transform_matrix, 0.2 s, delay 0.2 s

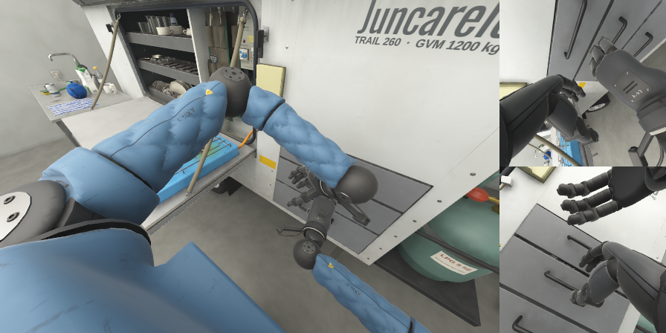R 549 82 942, 77 14 -62, 63 -3 78, 52, tips 17 12 123, 27 81 125, 6 82 124, -16 81 121. L 457 146 1033, -20 56 -80, -97 -23 8, 74, tips 17 -1 124, 28 -92 125, 6 -92 124, -17 -92 121. Head 38 42. Camera 106 52 1440, 59 46 -66, 61 -79 0
right matrix: -0.094 0.625 0.775 0.549 0.990 -0.026 0.142 0.082 0.109 0.780 -0.616 0.942; gripper: 0.052; thumb: 0.017 0.012 0.123; index: 0.027 0.081 0.125; middle: 0.006 0.082 0.124; ring: -0.016 0.081 0.121
left matrix: 0.144 -0.969 -0.201 0.457 -0.796 -0.234 0.559 0.146 -0.588 0.079 -0.805 1.033; gripper: 0.074; thumb: 0.017 -0.001 0.124; index: 0.028 -0.092 0.125; middle: 0.006 -0.092 0.124; ring: -0.017 -0.092 0.121
head: 0.659 0.724

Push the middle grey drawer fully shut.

right matrix: -0.095 0.618 0.780 0.535 0.989 -0.031 0.144 0.084 0.113 0.786 -0.608 0.947; gripper: 0.053; thumb: 0.017 0.013 0.123; ring: -0.016 0.082 0.121
left matrix: 0.145 -0.969 -0.201 0.457 -0.796 -0.234 0.559 0.146 -0.588 0.079 -0.805 1.033; gripper: 0.075; thumb: 0.017 -0.001 0.123; index: 0.028 -0.091 0.125; middle: 0.006 -0.093 0.124
